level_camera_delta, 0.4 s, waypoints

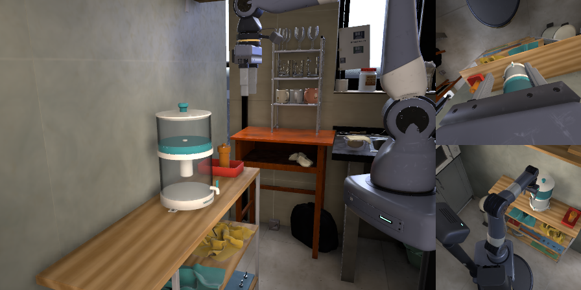R 86 66 942, 0 100 0, -37 0 -93, 70. Camera 424, 0 23 97, 100 2 0

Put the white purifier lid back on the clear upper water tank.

done
